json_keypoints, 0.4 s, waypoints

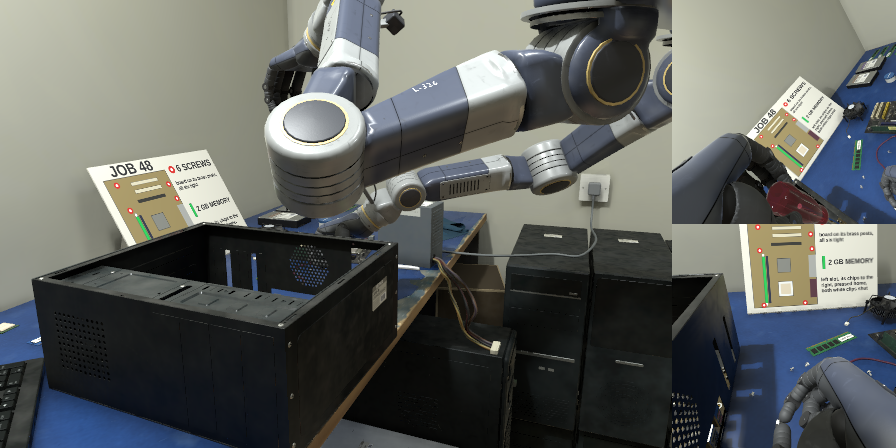R 604 153 74, 0 60 -80, 100 0 0, 0, tips 17 36 107, 19 52 108, 7 44 67, -10 41 60, -21 40 54. L 516 252 377, 29 -4 -96, -95 11 -29, 23, tips 14 -29 124, 19 -69 125, 3 -67 125, -13 -62 121, -28 -65 109. Base. Camera -177 801 411, 72 -65 -24, -67 -74 -2
{"right": {"points": [604.2, 82.0, 170.2, 593.6, 153.4, 73.8, 613.6, 153.5, 73.7], "thumb": [17.5, 35.9, 106.6], "index": [19.0, 52.3, 108.1], "middle": [6.6, 44.2, 66.7], "ring": [-10.0, 41.2, 59.6], "little": [-21.2, 40.0, 54.0]}, "left": {"points": [481.7, 256.3, 492.0, 495.8, 254.0, 370.9, 537.1, 249.5, 383.6], "thumb": [14.2, -29.4, 123.8], "index": [19.4, -68.6, 125.0], "middle": [3.4, -67.1, 125.1], "ring": [-12.9, -62.2, 121.4], "little": [-27.9, -65.0, 108.9]}, "base": [0.0, 0.0, 0.000]}

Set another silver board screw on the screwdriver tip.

{"right": {"points": [604.1, -13.4, 201.8, 587.1, 89.3, 141.3, 607.1, 90.4, 140.9], "thumb": [17.7, 39.0, 105.2], "index": [19.3, 49.4, 106.3], "middle": [6.6, 44.3, 67.7], "ring": [-10.0, 41.2, 60.6], "little": [-21.2, 39.9, 55.0]}, "left": {"points": [501.3, 194.3, 523.3, 521.3, 172.3, 406.1, 543.3, 157.1, 416.2], "thumb": [16.6, -66.4, 105.8], "index": [19.6, -43.5, 115.3], "middle": [4.7, -53.1, 119.3], "ring": [-12.9, -62.6, 121.4], "little": [-27.8, -65.6, 108.9]}, "base": [-0.1, -0.1, 0.001]}
